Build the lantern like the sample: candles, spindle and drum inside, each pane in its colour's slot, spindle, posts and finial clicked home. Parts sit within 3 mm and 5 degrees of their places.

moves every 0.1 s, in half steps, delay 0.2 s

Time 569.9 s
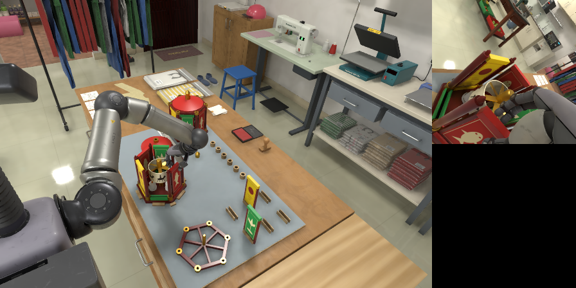C539 R466690446500600504414498550034t512516605i520562606m506562606r492534555e428608419

hold
hold
Ri500499500
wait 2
Rt500506499i500496500m500495500
hold
Ri500496500
Rt500504500i500496500m500495500
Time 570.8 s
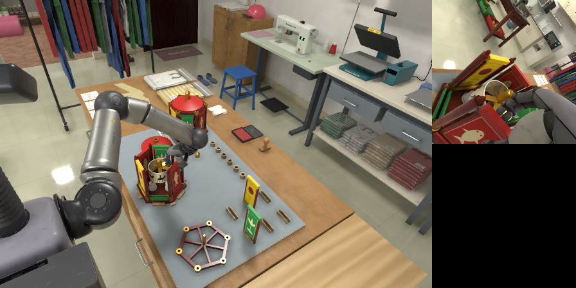C539 R466690446500600504414498550036t512515605i520563605m506563605r492534556e428608419

Ri500496500m500495500
Rt500503500i500496500
Rt500503500i500496500m500495500
Rt500504500i500496500m500495500
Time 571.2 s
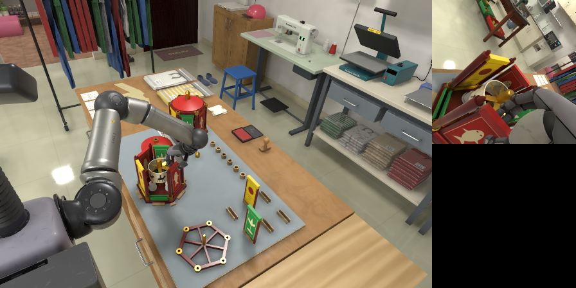C539 R466690446500600504414498550024t512521604i520558605m506557605r492534556e428608419

Ri500496500m500495500
Rt500503500i500496500m500495500
Rt500504500i500496500m500495500
Ri500496500m500495500
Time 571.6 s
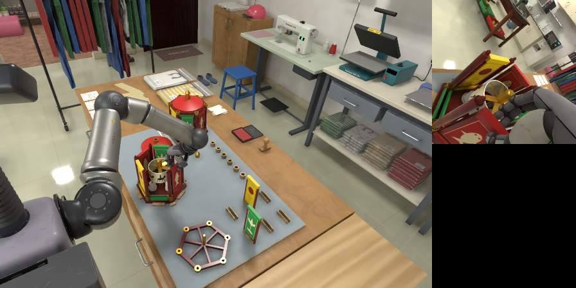C539 R466690446500600504414498550015t512525604i520553605m506551605r492534556e428608419

Rt500499500i500496500m499500500
Ri500496500
Ri500496500m500501499
Rt500503500i500500499m500498500
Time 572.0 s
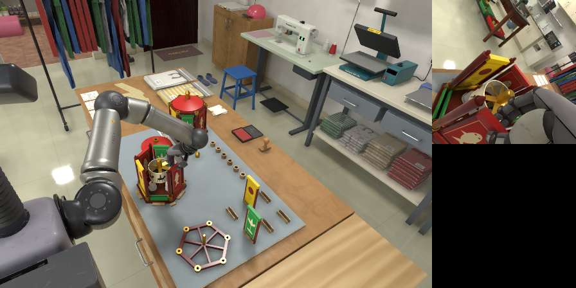C539 R466690446500600504414498550010t512526605i520548605m506548606r492534556e428608419

Rt501508498i499499499m500496498r500500499
Rt501512497i499497499m500494498r500500497
Rt501513496i499495498m500494497
Rt501511497
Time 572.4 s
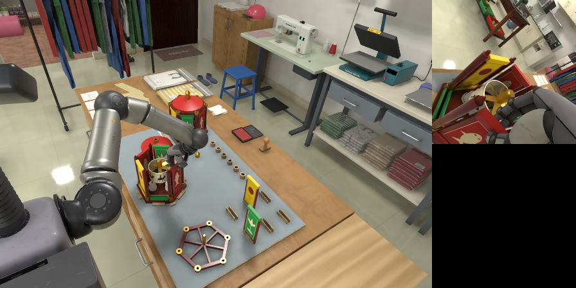C539 R466690446500600504414498550010t512525605i520547605m505548605r492534555e428608419

Rt500505499i499498499m499497499
Rt500499500i500501500m499500500r500500502
Rt500498500i500502500m500502500
Rt500497500i500503500m500503500
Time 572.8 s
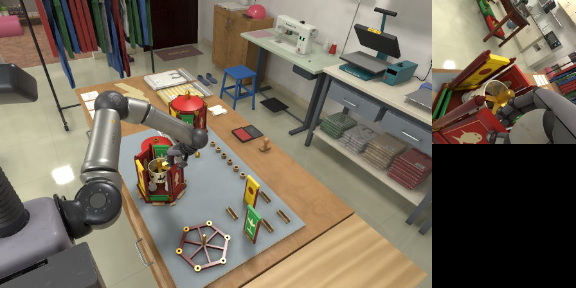C539 R466690446500600504414498550009t513526604i520547605m505548605r492534553e428608419

Rt500496500i500504500m500504500
Rt500493500i500510500m500510500
Rt500491500i500513500m500513500
hold
Rt500496500r500500501
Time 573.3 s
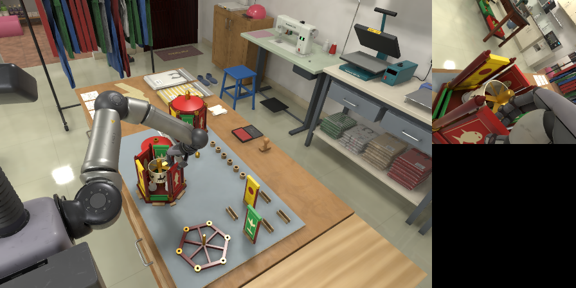C539 R466690446500600504414498550018t512522604i520552605m505553605r492534555e428608419

hold
Rm500501500
hold
hold
